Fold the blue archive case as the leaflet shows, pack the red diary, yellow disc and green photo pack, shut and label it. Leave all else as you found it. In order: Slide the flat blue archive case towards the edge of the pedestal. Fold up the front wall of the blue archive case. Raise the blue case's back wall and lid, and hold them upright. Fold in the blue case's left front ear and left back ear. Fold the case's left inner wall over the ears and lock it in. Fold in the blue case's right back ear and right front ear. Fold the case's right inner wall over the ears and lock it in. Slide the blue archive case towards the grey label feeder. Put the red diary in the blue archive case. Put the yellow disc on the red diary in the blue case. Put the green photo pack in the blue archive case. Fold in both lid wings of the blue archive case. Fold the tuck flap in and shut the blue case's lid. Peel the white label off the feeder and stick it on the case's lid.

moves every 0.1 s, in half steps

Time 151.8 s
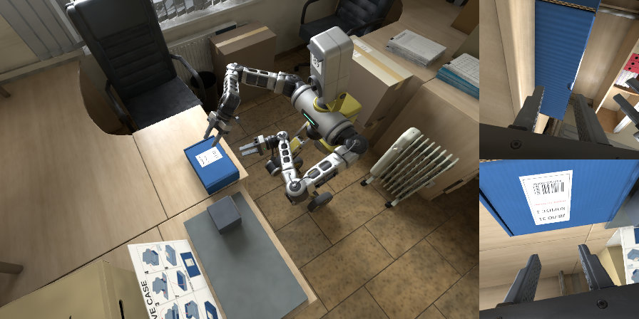C558 R456716409449574457564500423050e485695502 L492745414405524481477403495040e552728353

done
